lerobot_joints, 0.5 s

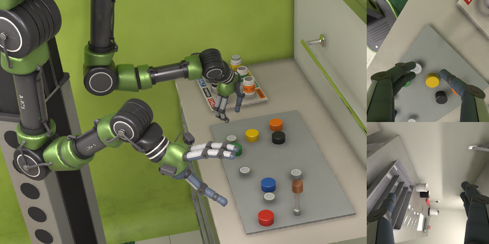R joints 9 -15 142 4 -88 -4, 531 -258 405, 98 -6 -20, 20 -2 98, 126, tips 0 -75 146, 12 74 147, -12 74 147. L joints 28 -19 111 -26 -59 -139, 353 417 96, -1 1 -100, 46 89 0, 47, tips 0 32 145, 12 -32 146, -12 -32 146. Torso joints 753. Base. Camera 836 -1210 1246, -31 76 -57, 95 31 -10
{"right_j1.pos": 8.9, "right_j2.pos": -15.1, "right_j3.pos": 141.6, "right_j4.pos": 3.8, "right_j5.pos": -87.8, "right_j6.pos": -3.6, "right_grip.pos": 100, "right_thumb_x.pos": 0.0, "right_thumb_y.pos": -74.9, "right_thumb_z.pos": 145.6, "right_index_x.pos": 11.5, "right_index_y.pos": 73.7, "right_index_z.pos": 146.7, "right_middle_x.pos": -11.5, "right_middle_y.pos": 73.7, "right_middle_z.pos": 146.7, "left_j1.pos": 27.7, "left_j2.pos": -18.6, "left_j3.pos": 110.5, "left_j4.pos": -25.9, "left_j5.pos": -59.2, "left_j6.pos": -138.6, "left_grip.pos": 37, "left_thumb_x.pos": 0.0, "left_thumb_y.pos": 32.4, "left_thumb_z.pos": 144.9, "left_index_x.pos": 11.5, "left_index_y.pos": -31.8, "left_index_z.pos": 146.2, "left_middle_x.pos": -11.5, "left_middle_y.pos": -31.8, "left_middle_z.pos": 146.2, "t1.pos": 752.6, "forward.pos": 0.0, "left.pos": 0.0, "turn_left.pos": 0.0}

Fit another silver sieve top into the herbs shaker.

{"right_j1.pos": 8.9, "right_j2.pos": -15.1, "right_j3.pos": 141.6, "right_j4.pos": 3.9, "right_j5.pos": -87.8, "right_j6.pos": -3.6, "right_grip.pos": 100, "right_thumb_x.pos": 0.0, "right_thumb_y.pos": -74.8, "right_thumb_z.pos": 145.6, "right_index_x.pos": 11.5, "right_index_y.pos": 73.6, "right_index_z.pos": 146.8, "right_middle_x.pos": -11.5, "right_middle_y.pos": 73.6, "right_middle_z.pos": 146.8, "left_j1.pos": 19.8, "left_j2.pos": -20.1, "left_j3.pos": 107.3, "left_j4.pos": -28.1, "left_j5.pos": -56.1, "left_j6.pos": -133.5, "left_grip.pos": 37, "left_thumb_x.pos": 0.0, "left_thumb_y.pos": 32.9, "left_thumb_z.pos": 144.7, "left_index_x.pos": 11.5, "left_index_y.pos": -31.9, "left_index_z.pos": 146.1, "left_middle_x.pos": -11.5, "left_middle_y.pos": -32.3, "left_middle_z.pos": 146.2, "t1.pos": 752.6, "forward.pos": 0.1, "left.pos": 0.1, "turn_left.pos": 0.0}
